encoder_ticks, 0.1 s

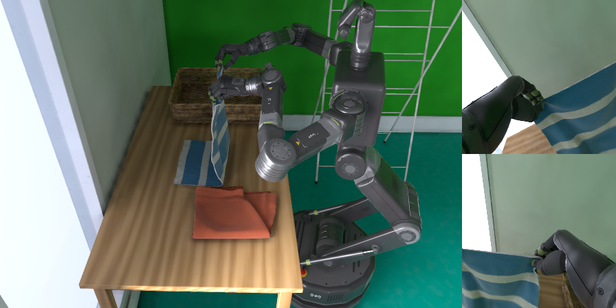R joints 91 45 -75 119 38 -49 94, 530 -26 377, 35 65 -67, 89 1 47, 0, tips 16 38 125, 22 50 126, 3 46 124, -13 47 122, -27 49 110. L joints 91 60 -66 139 35 -88 84, 473 196 378, 59 -10 -80, -81 -17 -57, 0, tips 15 -47 121, 20 -62 126, 4 -58 126, -12 -52 122, -28 -54 109. Torso joints 270. Base. Camera 99 1342 1080, 21 -75 -62, -96 -27 0
3080,2564,1200,3398,2481,1492,3119,0,16,38,125,22,50,126,3,46,124,-13,47,122,-27,49,110,3086,2725,1292,3628,2443,1051,3005,0,15,-47,121,20,-62,126,4,-58,126,-12,-52,122,-28,-54,109,270,0,0,2048

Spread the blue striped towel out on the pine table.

3080,2564,1200,3398,2482,1492,3119,0,19,73,107,19,29,115,5,40,120,-13,47,122,-27,49,110,3086,2726,1293,3628,2443,1051,3005,0,19,-67,110,20,-42,119,5,-49,121,-12,-52,122,-28,-54,109,270,0,0,2048
